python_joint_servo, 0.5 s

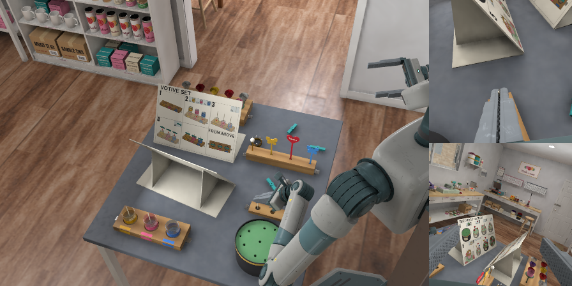R joints 2 36 32 142 -77 68 -30, 440 -245 513, 53 84 -8, 84 -51 18, 128. L joints 4 31 -46 125 -20 -94 -106, 487 251 83, 63 31 -71, 44 -90 0, 1. Torso joints 919. Base. Camera -363 887 1634, 59 -31 -75, -53 -84 -6
right.servo_j([0.034, 0.632, 0.551, 2.473, -1.346, 1.195, -0.531])
right.gripper.move(0.128)
left.servo_j([0.075, 0.541, -0.807, 2.184, -0.344, -1.634, -1.842])
left.gripper.move(0.001)
torso.move(0.919)
base.move(0.000, 0.000, 0.000)

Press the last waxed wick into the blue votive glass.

left.servo_j([0.092, 0.557, -0.787, 2.252, -0.312, -1.694, -1.872])
left.gripper.move(0.000)
